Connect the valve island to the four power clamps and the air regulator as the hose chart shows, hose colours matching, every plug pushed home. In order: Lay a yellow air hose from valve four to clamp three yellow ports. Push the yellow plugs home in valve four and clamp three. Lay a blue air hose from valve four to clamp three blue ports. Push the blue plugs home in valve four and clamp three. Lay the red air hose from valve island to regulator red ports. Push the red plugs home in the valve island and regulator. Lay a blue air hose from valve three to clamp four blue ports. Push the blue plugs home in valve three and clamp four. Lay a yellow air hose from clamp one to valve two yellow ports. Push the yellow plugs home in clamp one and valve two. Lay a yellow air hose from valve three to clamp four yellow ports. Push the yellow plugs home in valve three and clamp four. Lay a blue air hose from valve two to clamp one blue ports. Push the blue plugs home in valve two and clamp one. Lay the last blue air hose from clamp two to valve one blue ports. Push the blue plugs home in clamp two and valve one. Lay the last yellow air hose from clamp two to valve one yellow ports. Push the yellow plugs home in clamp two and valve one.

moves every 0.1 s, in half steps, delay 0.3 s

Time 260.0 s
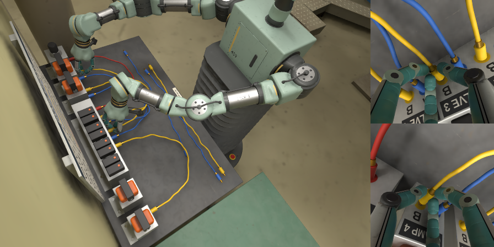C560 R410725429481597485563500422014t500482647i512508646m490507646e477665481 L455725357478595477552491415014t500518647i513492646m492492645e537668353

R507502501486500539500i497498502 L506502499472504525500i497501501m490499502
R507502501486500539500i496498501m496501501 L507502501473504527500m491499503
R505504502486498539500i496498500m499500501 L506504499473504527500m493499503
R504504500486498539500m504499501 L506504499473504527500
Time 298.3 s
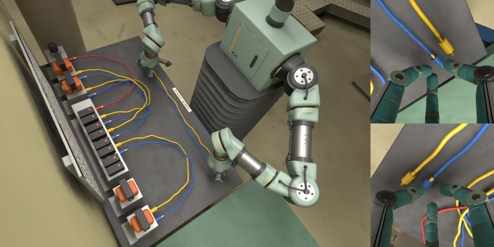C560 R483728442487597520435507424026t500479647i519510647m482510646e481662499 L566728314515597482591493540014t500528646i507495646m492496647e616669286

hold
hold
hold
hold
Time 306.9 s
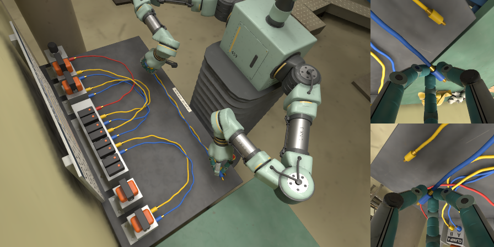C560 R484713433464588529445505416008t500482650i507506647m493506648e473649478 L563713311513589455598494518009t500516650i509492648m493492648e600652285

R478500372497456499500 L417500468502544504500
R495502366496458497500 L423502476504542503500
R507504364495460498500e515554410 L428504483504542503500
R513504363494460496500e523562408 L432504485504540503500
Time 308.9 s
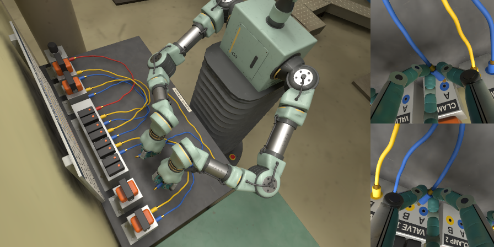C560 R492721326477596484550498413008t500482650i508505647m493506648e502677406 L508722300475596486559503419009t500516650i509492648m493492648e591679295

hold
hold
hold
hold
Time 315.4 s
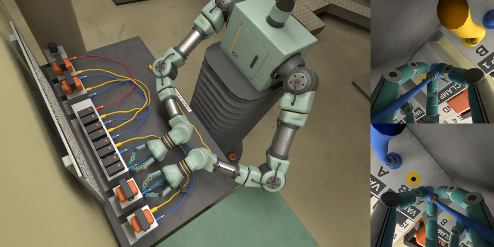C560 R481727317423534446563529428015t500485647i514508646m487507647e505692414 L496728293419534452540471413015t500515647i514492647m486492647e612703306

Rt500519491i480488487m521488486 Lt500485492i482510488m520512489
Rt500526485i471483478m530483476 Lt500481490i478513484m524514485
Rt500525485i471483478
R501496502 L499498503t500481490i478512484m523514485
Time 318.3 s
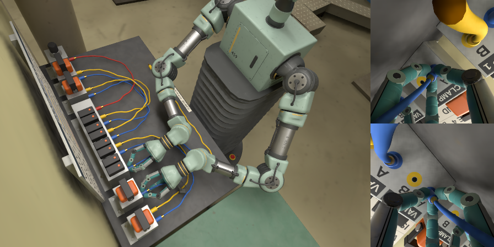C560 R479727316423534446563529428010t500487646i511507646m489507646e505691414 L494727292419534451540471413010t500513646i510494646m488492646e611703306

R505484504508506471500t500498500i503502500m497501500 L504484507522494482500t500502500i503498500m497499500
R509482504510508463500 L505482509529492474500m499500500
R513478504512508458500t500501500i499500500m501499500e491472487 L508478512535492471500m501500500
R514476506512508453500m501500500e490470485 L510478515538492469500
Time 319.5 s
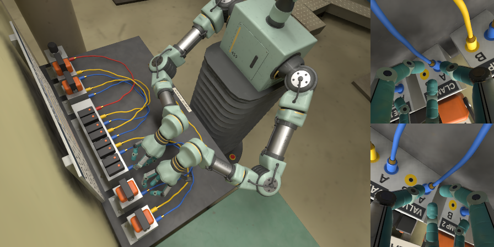C560 R485720318448578464561504421027t500479647i518511646m482511647e503683409 L499721296446577467548496412028t500522646i519489646m481489647e599691299

R516460571505536475500 L549460518520464483500
R510474594506536481500 L557474523515462486500
R502488618504536487500e449500559 L563488526511462490500
R500496632504538491500e418466582 L568496528507462492500
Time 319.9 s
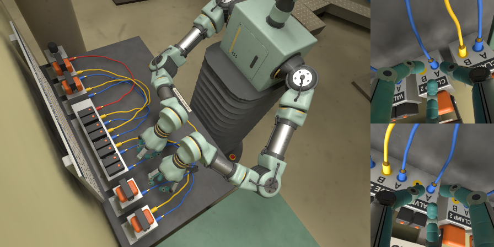C560 R489712325459588476545497411027t500479647i518511646m482511647e504680406 L506712297461588472563504422028t500522646i519489646m481489647e594683296

R497500643503538492500e403440596 L569502530506464495500
R497504648504538491500e411436599 L572502531506464495500
R497506649504538491500e425442599 L572504531506464495500
R497508648504540491500e438452599 L571504529506462495500
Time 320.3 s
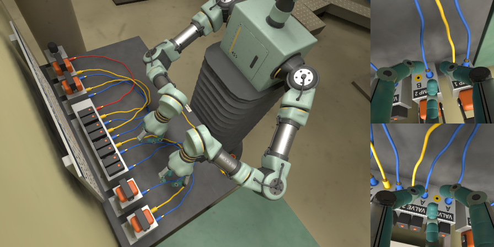C560 R489710343462591485526495404027t500479647i518511646m482511647e497680415 L517711301472591470578504438028t500522646i519489646m481489647e595678293

R497508648504540491500e447454599 L571504529506462495500
R497508648504540491500e455460601 L571504529506462495500
R498506647504538491500e463466604 L572504531506462495500
R498506647504538491500e469468608 L572504531508462494500
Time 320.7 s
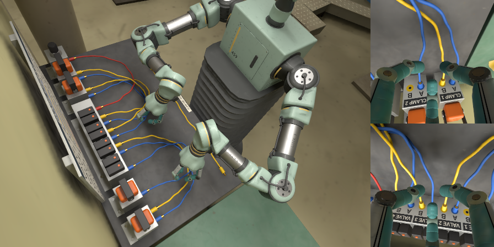C560 R489711370464593495502496400027t500479647i518511646m482511647e481668435 L530712306481593468590504457028t500522646i519489646m481489647e600672289

R498506647504538491500e477474613 L571504529507464492500
R496506646504538491500e483474616 L571502529505464493500
R497506645504538491500e490480622 L571504529505464493500
R497506645503538492500e499482626 L571504529506462495500
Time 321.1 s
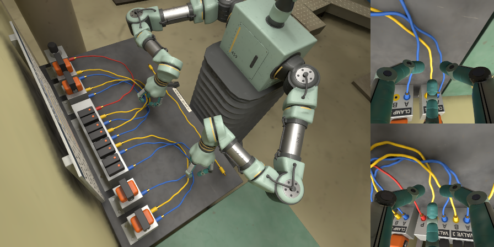C560 R488713390467595503483497401027t500479647i518511646m482511647e476663448 L540713310489594469597503475028t500522646i519489646m481489647e602667287

R499504644503538492500e508488631 L571504529506462495500
R497504643504538494500e517492635 L571504529506462495500
R498504642505538493500 L573504528506464495500
R497508640505538493500 L570506527506464495500
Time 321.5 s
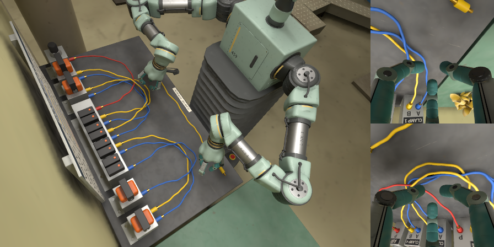C560 R488714417474596512460500408027t500479647i518511646m482511647e474659474 L554714315500596471600499498028t500522646i519489646m481489647e605661285

R498518629503538492500 L565516525506464495500
R498532611501538493500 L556532521506462495500
R500556579501538493500 L541558515507464496500e525540505
R499572547501534493500 L524574508507466496500e523560511
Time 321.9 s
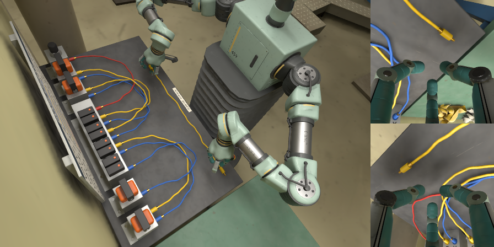C560 R487715437481596518444504417027t500479647i518511646m482511647e477658491 L564716319507596475599497516028t500522646i519489646m481489647e608658284

R500560522500524496500 L513562503505476497500e520552508
R500534509 Le510532506
L503512501
hold
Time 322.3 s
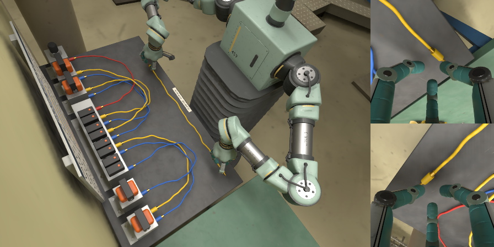C560 R487725450489597521428507431027t500479647i518511646m482511647e484660506 L570725322514597480593493536028t500522646i519489646m481489647e612663284

hold
R503498501
hold
R502498499
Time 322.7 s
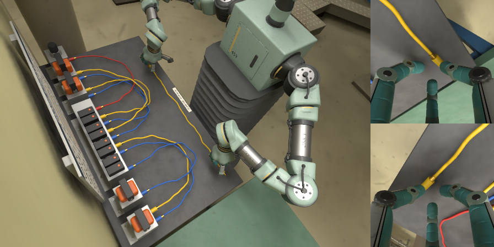C560 R487727451490597521426507433027t500479647i518511646m482511647e485662508 L571728322516597482592493539028t500522646i519489646m481489647e613667285

R503498496 L502498499
R504498495
hold
hold
hold
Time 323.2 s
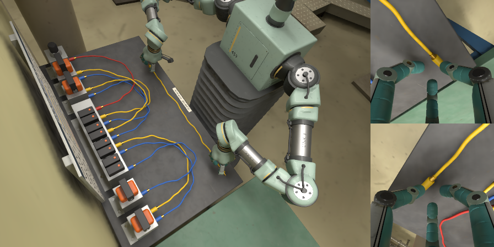C560 R487728450490597521426507433027t500479647i518511646m482511647e485662507 L570728322515597482592493539028t500522646i519489646m481489647e613667285

Lt500507500i494503500m505503500
Li494504501m506504501
Li494504501m506504501
Li494504500m507504500
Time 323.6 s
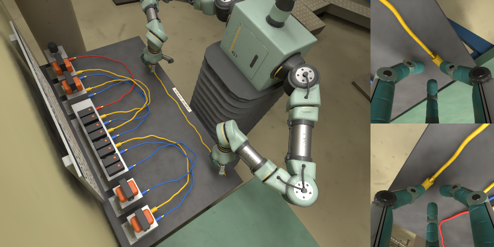C560 R487728450490597521426507433027t500479647i518511646m482511647e485662507 L571728322515597482592493539028t500522646i519489646m481489647e614667285

Li493504499m507504499
hold
hold
Li498501500
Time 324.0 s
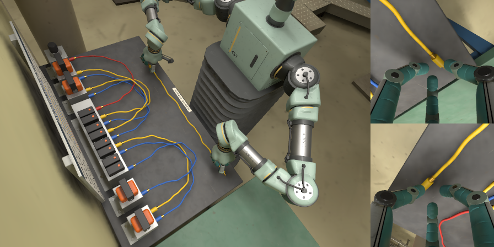C560 R487728450490597521426507433027t500479647i518511646m482511647e485662507 L571728322515597482592493539021t500529646i512493647m489494648e614667285

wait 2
Rt500493500i494496501m506496501
hold
Ri494496501m506496501
Ri493495499m508495499
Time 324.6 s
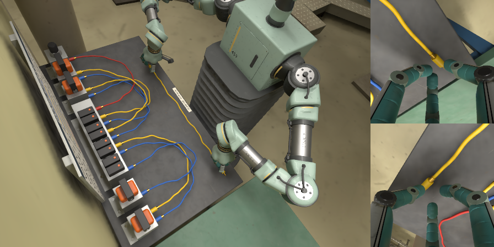C560 R487728450490597521426507433027t500478647i518511646m482511647e485662507 L571728321515597482592493539014t500529646i507496647m492496647e614667285

Ri494496499
hold
hold
hold
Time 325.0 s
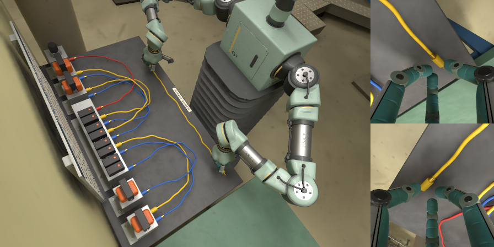C560 R487728450490597521426507433017t500472647i509505647m491505647e485662507 L571728322515597482592493539014t500529646i507496647m492496647e614667285

hold
R501514502 L503514501
R503528501 L503528501
R503538501 L504536503
R505534502 L503534501501502502500
R504526503 L505526502
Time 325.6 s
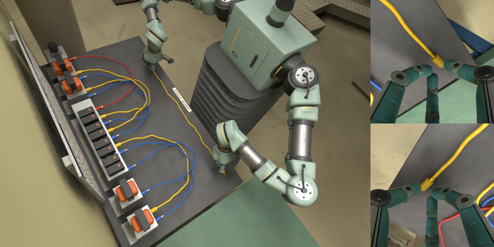C560 R487728450490597521426507433014t500472647i508504647m492504647e485663507 L571728321515597482592493539014t500529646i507496647m492496647e614667285

R504518503 L505520502
R504510503
hold
hold
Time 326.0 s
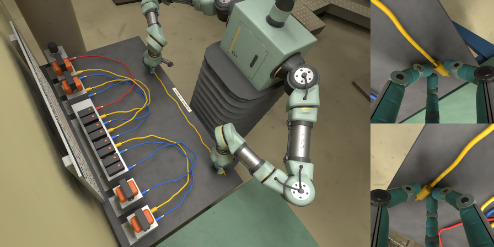C560 R487734450490597521426507433014t500472647i508504647m492504647e486666507 L571734322515597482592493538014t500529646i507496647m492496647e615671287

hold
Lt500496501
Lt500497502
Lt500497502
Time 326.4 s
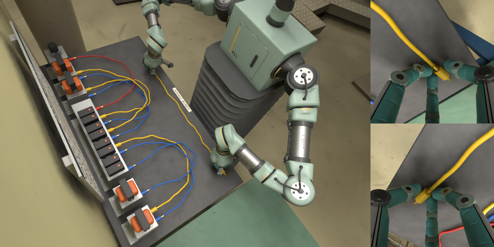C560 R488736450490597521426507433014t500472647i508504647m492504647e486667507 L571736322515597482592493538014t500529646i507496647m492496647e616672287

Lt500497501i499499500
Lt500496501
hold
Lt500496501
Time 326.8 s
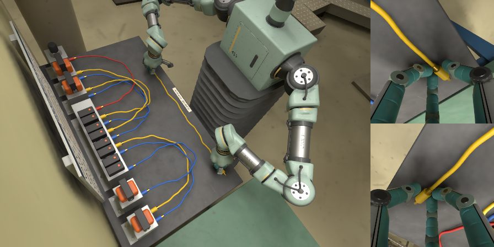C560 R488736450490597521426507433014t500472647i508504647m492504647e486667507 L571736322515597482592493538012t500525648i507496647m492496647e616672287

Lt500496501i500501500
Lt500495501i500501500
Lt500495500m501501500
Lt500492498m502501499
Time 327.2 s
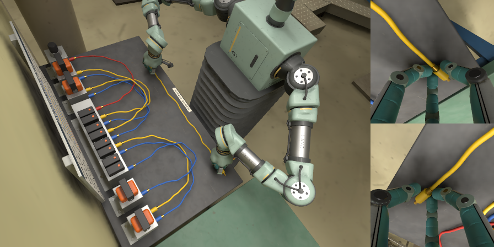C560 R488736450490597521426507433014t500472647i508504647m492504647e486667507 L571736322515597482592493538010t500522650i507495647m492496647e616672287

R502498499 Lt500488496i499502499m503502499
Lt500487495m503503498
Lt500487494i499503498m503505497
Rt500503502 Li499505498m503507497
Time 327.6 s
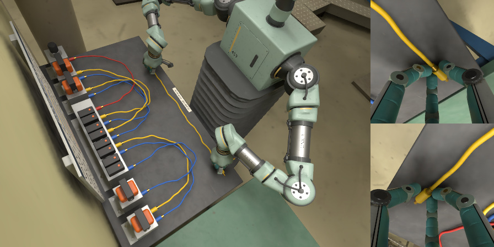C560 R488736450490597521426507433014t500472647i508504647m492504647e486667507 L571736322515597482592493538009t500520651i507495647m493495647e616672287

Lt500487495i499507498m503508497
hold
Rt500504501
Rt500504501
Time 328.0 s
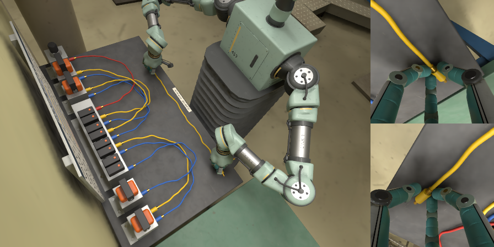C560 R488736450490597521426507433013t500474648i508504647m492504647e486667507 L571736322515597482592493538008t500517649i508494647m493493647e616672287

Rt500504501
Rt500504501
Rt500504501i499500500m501500500
Rt500506500i498500500
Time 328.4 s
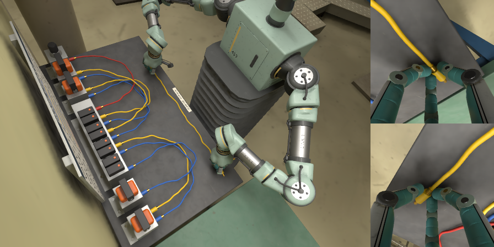C560 R488736450490597521426507433011t500477650i508504647m492504647e486667507 L571736322515597482592493538008t500518650i508494647m493493647e616672287

Rt500509498i498499499m502499499
Rt500513495i497498499m503498498
Rt500513495i497497498
Rt500513494i497495497m503495497
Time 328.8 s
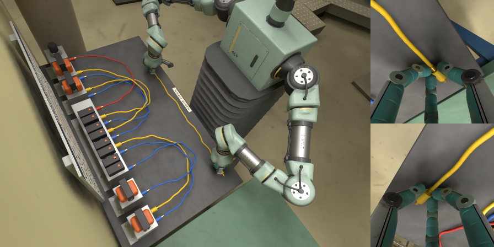C560 R488735450490597521426507433010t500479651i507505647m492505647e486667507 L571736322515597482592493538008t500518650i508494647m493493647e616672287

hold
hold
R503496501
R503494501t500510497i500496500 L501496502498500501500
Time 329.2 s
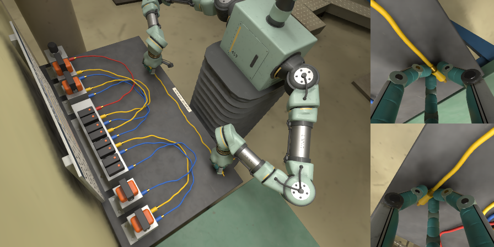C560 R488735450490597521426507433008t500483650i507506647m493507647e486667507 L571736322515597482592493538008t500518650i508494647m493493647e616672287

R502486499504500503500t500510496i500493499 L501488502496500500500
R502478499507500505500t500512495i499493498 L501480502492500497500
R506462495514498513500i497492497 L501462502483500493500
R508446489521496519500i497492497m502494498 L500444500472504489500
R512426476523488524500t500512494 L501424493467510488500
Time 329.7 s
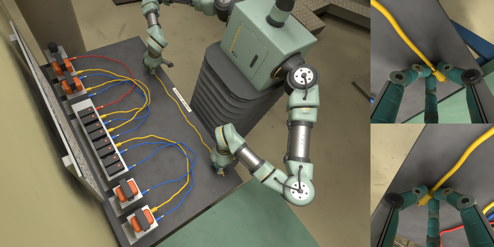C560 R488735450489597522426507433009t500483650i508506648m493507647e486667507 L571735322515597481592494538008t500517650i508494647m493493647e615672287

R512412462523478524500 L500412482468518489500
R509406444517468520500 L494406470476528492500
R502410429512460514500 L483412462484536495500
R484432412505456509500 L458432456492542497500
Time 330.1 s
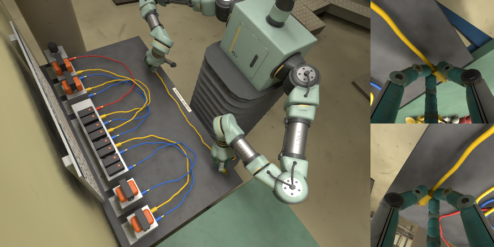C560 R489726448479593531428507431008t500483649i508506647m493507647e481662498 L571726321519592467593494536008t500517650i508494647m493493647e605664286

R466456398502452504500e484472425 L430456455496546500500
R449478387498452501500e492502437 L407476453499548503500e504508500
R445490380497450499500 L394490455499550503500
R453498373496452500500 L393496462500548504500
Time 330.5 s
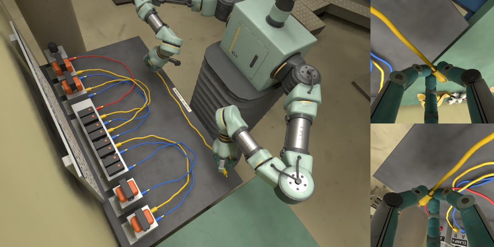C560 R487713436464588530444506417008t500483649i508506647m493508647e474650479 L567713314513589455598494517008t500517650i508494647m493493647e599651285

R469502368495454498500 L399502473502546504500
R485504364495456498500e510564419 L408504482504544503500
R496504360495456496500e516570413 L413504488504544503500
R503506360495458496500 L415504492506542504500
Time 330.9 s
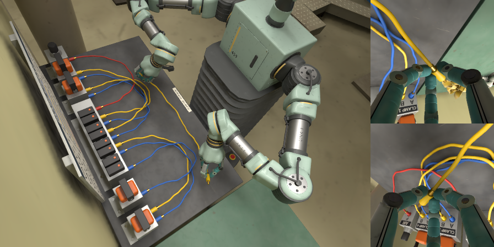C560 R479711416458589518469505405008t500483649i508506647m493508647e473652469 L549711307499589454599495490008t500517650i508494647m493493647e600653285

R504508359495458496500 L416506493506542504500
R507510360495458496500 L418508497505542502500
R514512360495458494500e545578408 L422510501507542501500e477558525
R522514363495460491500e553578406 L428512508509542500500
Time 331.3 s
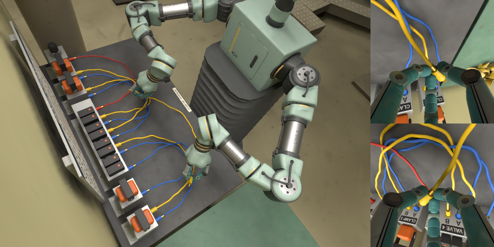C560 R477712392457590506493504400008t500483649i508506647m494508647e475661455 L534712305488590458594497466008t500517650i508494647m494493647e597662287

R529518364496460488500 L433516509511540499500
R532520365498460487500 L435518513512540496500
R535520366497460486500 L436518515512540496500
R535520366497460486500 L437518514512540496500
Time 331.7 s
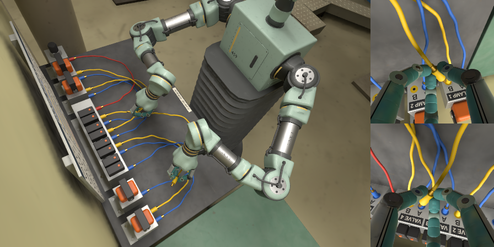C560 R479715368461592495516502401008t500483649i508506648m494508647e481672439 L520715305479592467584499445008t500517650i508494647m494493647e594671291

R532520369495462487500 L437518514512540496500
R522522385499462489500 L441522508511538495500
R508524406500464491500 L445524501508536494500
R491526435503468492500 L452524493505532493500
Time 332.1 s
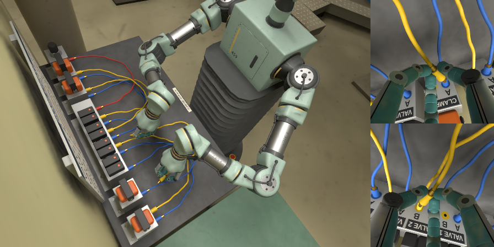C560 R485719343472595487540499408008t500484649i508506648m494508647e494679419 L508719307475595480567502426008t500517650i508494647m494493647e588677296

R481524458504472494500 L461522489503528492500
R480516479503480496500 L475514490502520495500
hold
hold
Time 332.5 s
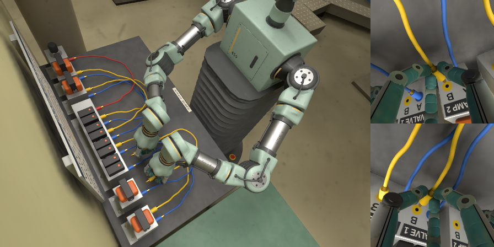C560 R486723330480597484555498417008t500484649i508506648m494508647e500679410 L501723307476596488554503416008t500517650i508494647m494493647e583679299

hold
hold
hold
hold
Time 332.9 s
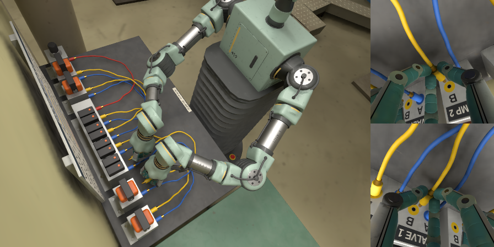C560 R484725327482597484561498421008t500484649i508506648m494508647e501677407 L498725306477597490548503412008t500517650i508494647m494493647e580679301

R501498506
L500496504
R500496509
hold
R501496506
hold
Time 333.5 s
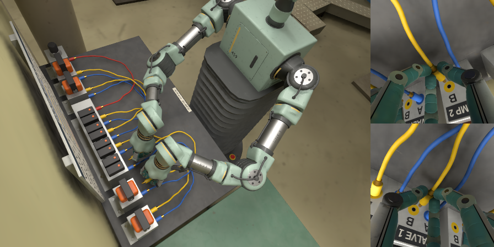C560 R484725328482597484561498420008t500484649i508506648m494508647e501677407 L498725306477597490548503412008t500517650i508494647m494493647e580680301

hold
R496498500498504501500 L493496499498498501500
R488498495498506501500 L487498496499496503500
R485498492496508500500 L480498492500494504500
R482498491496506500500 L479498490500494504500
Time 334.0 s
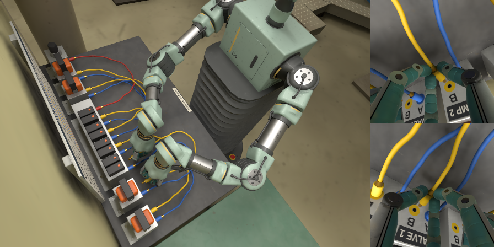C560 R483725328482597484561498420008t500484649i508506648m494508647e501678408 L498725306477597490548503412008t500517650i508494647m494493647e580679301

R486498494496504500500 L482498491
R488496495 L487496496
R492496497498502501500 L490496498
R492496497 L492496497
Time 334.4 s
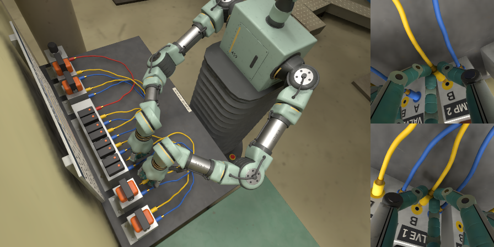C560 R481725326481597483558497418008t500484649i508506648m494508647e502677406 L495725304476596490550503414008t500517650i508494647m494493647e578680302

R493496499 L494496496499500503500
R492496497497500504500 L494496496497500504500
R493496499 L494496496497500504500
R493496499497500504500 L492496497497500504500
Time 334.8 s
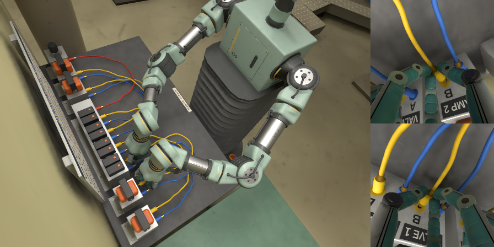C560 R479725325481596482557496418008t500484649i508506648m494508647e502676406 L493725303475596489551504414008t500517650i508494647m494493647e577679303

hold
hold
hold
hold
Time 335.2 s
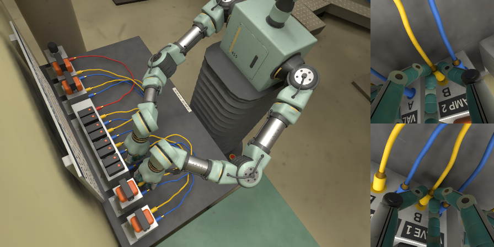C560 R478725324479596481557496418008t500484649i509506648m494507647e502675405 L492725302474596488551504414008t500518650i509495647m494493647e577680303

hold
R499496503497498508500t500503497i503501498m493500500 L499498503494500505500t500495496i503499499m494500500
R499498503494496514500t500497497i510505498m486503500 L501498502489502510500t500502496i510495499m486496500
R500502504490494525500t500497497i511505498m484503500 L502500504480506519500t500502495i511494498m484496499
